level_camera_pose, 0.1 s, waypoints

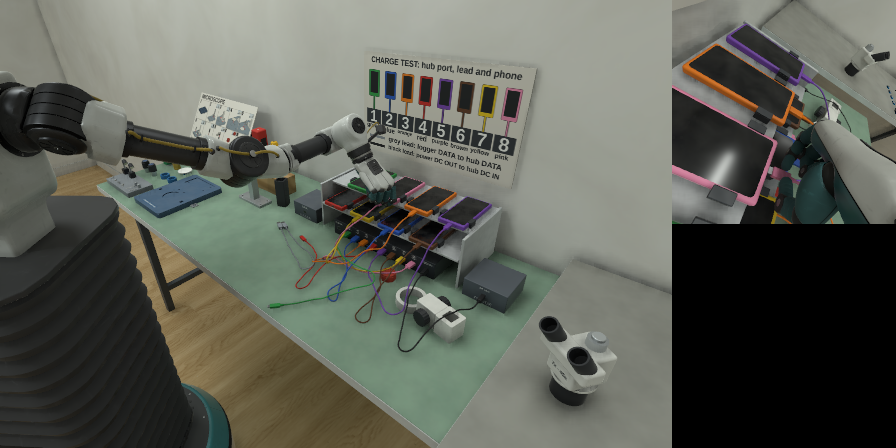R 104 547 982, 0 99 12, 67 9 -74, 1, tips 13 35 106, 18 57 109, 6 46 62, -10 43 55, -22 42 50. Base. Camera 1442, -2 52 85, 100 4 0
R526637495500599512567509426001t500500500i500500500m500500500r500500500l500500500 B500500500

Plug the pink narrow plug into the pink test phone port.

R526637496500599513567509426000t503511494i503488491m500499501r499500500l501499501
